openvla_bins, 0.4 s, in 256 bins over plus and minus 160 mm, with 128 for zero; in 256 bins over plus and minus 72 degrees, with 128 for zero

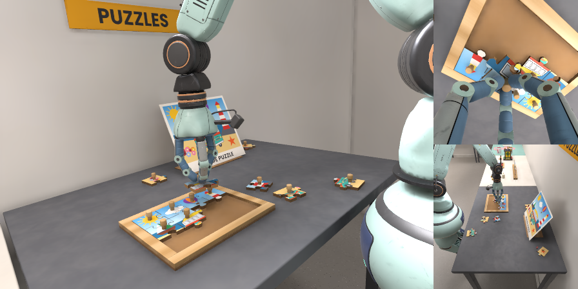R -36 67 611, 9 97 24, -68 23 -70, 8, tips 0 -11 146, 11 6 146, -10 6 146. Base. Camera 292, -8 -97 -23

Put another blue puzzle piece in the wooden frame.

139 155 126 127 114 124 0 128 128 128 128 128 128 128 128 128 128 128 128
